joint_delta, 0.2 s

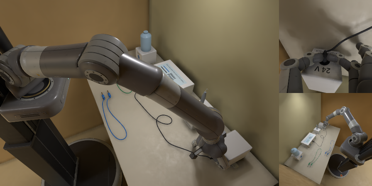R joints 31 67 18 70 -32 34 -126, 773 -253 48, 30 -4 -95, -32 94 -14, 6, tips 0 -17 158, 30 94 176, 0 12 161, -30 94 176. Torso joints 891. Base. Camera 440 -552 816, 5 69 -72, 99 -11 -3

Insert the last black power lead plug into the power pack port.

R500502501497500503497494t500504498i500500500m500494497r500500500 B500500500
